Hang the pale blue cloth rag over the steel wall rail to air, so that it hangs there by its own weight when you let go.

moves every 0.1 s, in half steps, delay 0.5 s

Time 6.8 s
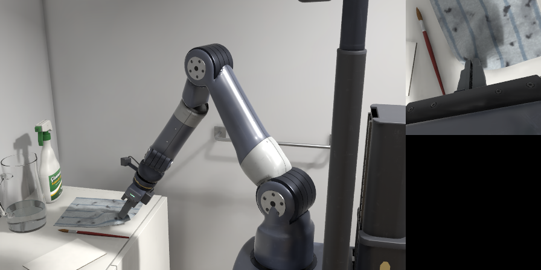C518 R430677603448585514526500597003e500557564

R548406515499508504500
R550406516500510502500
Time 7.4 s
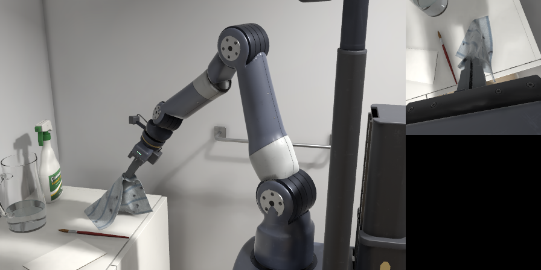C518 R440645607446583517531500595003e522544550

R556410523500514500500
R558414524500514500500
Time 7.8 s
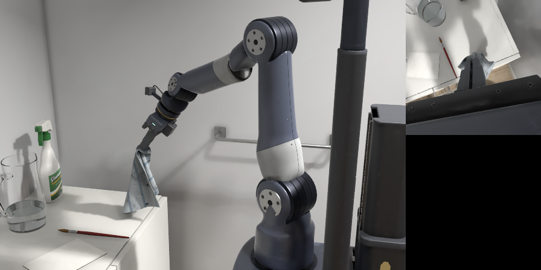C518 R451625611447582522539500592003e534541539

R562416527500518500500
R567420528500518500500
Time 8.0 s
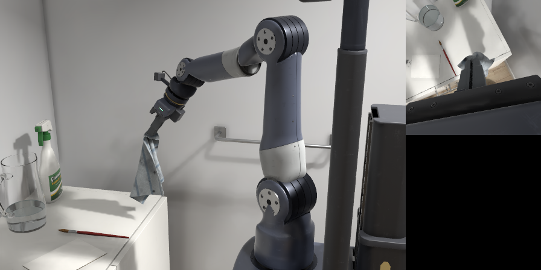C518 R457615613449582525544500590003e538540535

R573428531502518499500
R577434532502520499500
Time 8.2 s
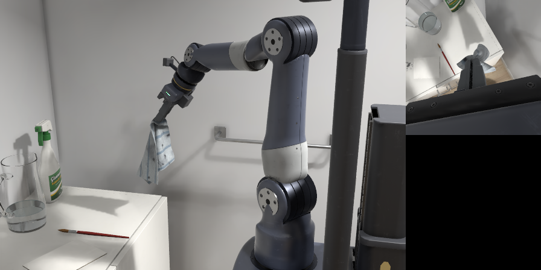C518 R464605616450582528549500587003e541540531

R580440535502522500500
R588448539502524500500
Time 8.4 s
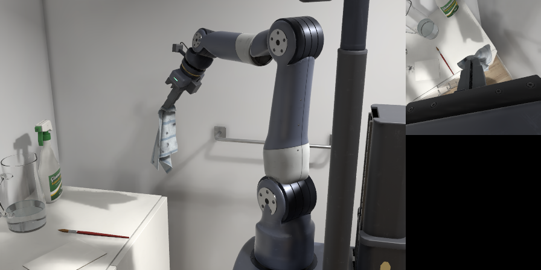C518 R470596619452582531555501584003e543540528

R591456540500526500500
R595466541502526500500
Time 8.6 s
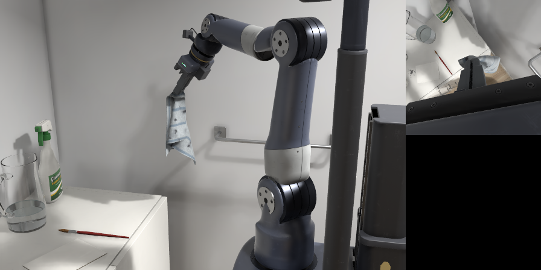C518 R478587622454582534561501580003e544540526

R599474541502528500500
R601482542502528500500
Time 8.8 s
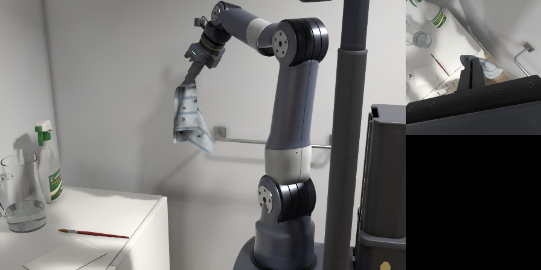C518 R487580626457582539567500575003e543541525

R601490544502528500500
R601496544502528500500
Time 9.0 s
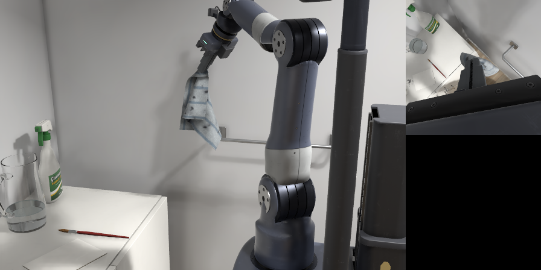C518 R497574630460581543573500568003e543541525

R599500541504528501500
R588502537502524499500
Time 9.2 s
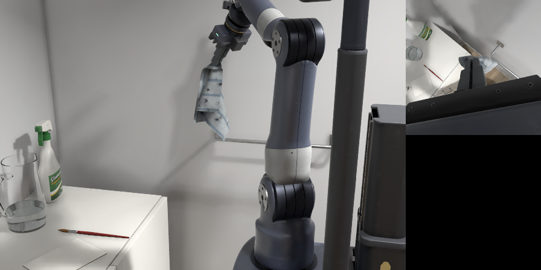C518 R505572633463581546578500563003e542540525

R573500531502520499500
R554500525502516500500
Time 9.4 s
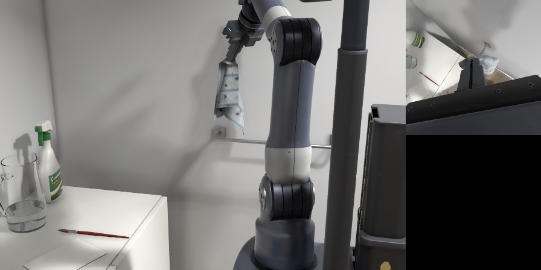C518 R516569638468580550584500554003e541540526

R536500514502510500500
R517500508
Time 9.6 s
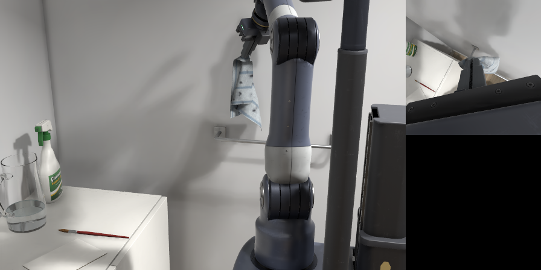C518 R530569644474580554590501543003e541540530

hold
hold
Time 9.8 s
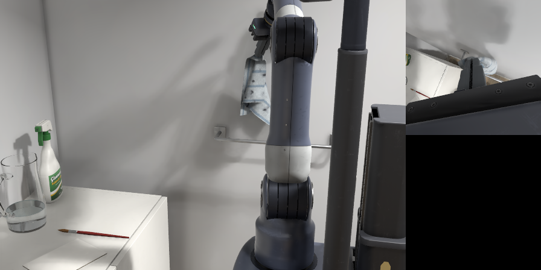C518 R537569647478579556593500537003e541540531

hold
hold
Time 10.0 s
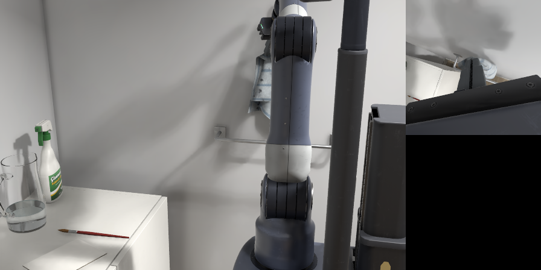C518 R545569650481579559595500530003e541540534

R498500500500502500500
R496500499
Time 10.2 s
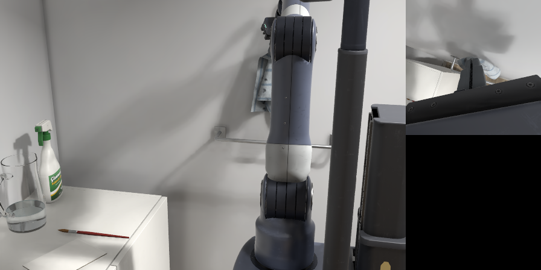C518 R546569651482579559596500529003e541540535

hold
hold
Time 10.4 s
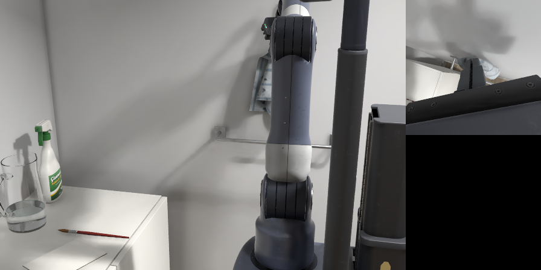C518 R546569651482579559596500529003e541540535

hold
hold
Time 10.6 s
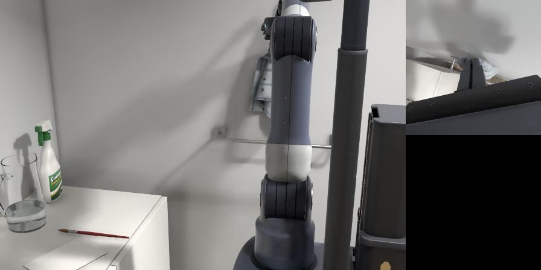C518 R546569651482579559596500529003e541540534

hold
hold
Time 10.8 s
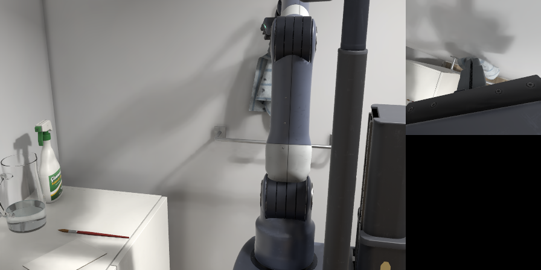C518 R546569650482579559596500529003e541540534

hold
R500522500
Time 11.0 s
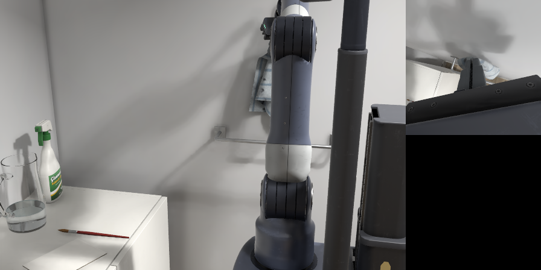C518 R546569650482579559596500529003e541540534

R500546500
R498560500
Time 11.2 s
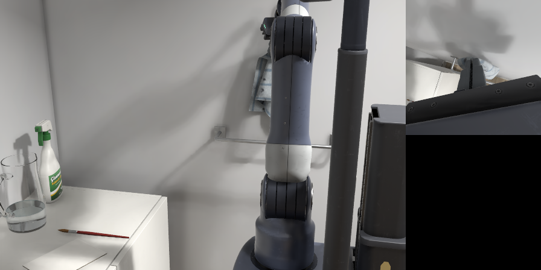C518 R546569650482579559596500529003e541540534

R498568500
R500574500
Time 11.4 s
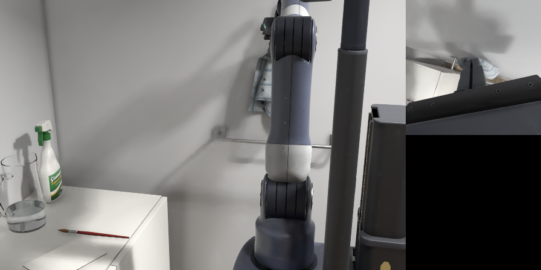C518 R546569650482579559596500529003e541540534

R500572500
R500572500
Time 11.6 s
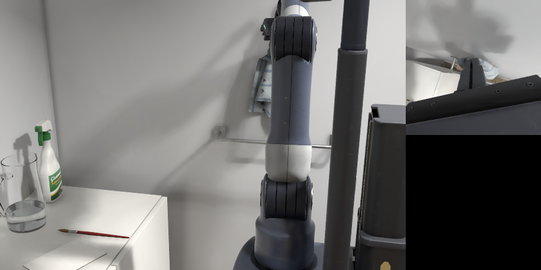C518 R546572651482579559596500529003e541540533

R500574500
R500574498
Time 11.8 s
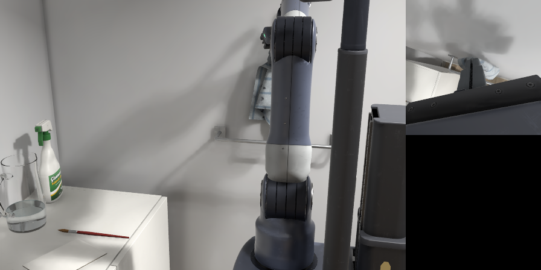C518 R546579651482579559596500529003e541540533

R499570494
R494558474498500500500
